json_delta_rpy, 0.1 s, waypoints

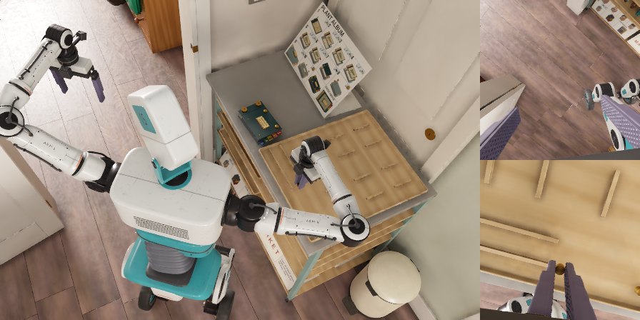R 329 -380 63, 0 1 -100, -69 -73 -1, 15. L 324 432 313, 0 0 -100, 0 -100 0, 128. Base. Camera -485 -298 1476, 51 10 -85, 26 -97 4

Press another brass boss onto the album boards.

{"right": {"position": {"x": 71.4, "y": 86.2, "z": 10.2}, "rotation": {"roll": -0.5, "pitch": 0.2, "yaw": 0.4}, "grip": 0.00}, "left": {"position": {"x": 0.3, "y": 0.1, "z": -0.2}}, "base": {"forward": -0.2, "left": 0.0, "turn_left": 0.0}}
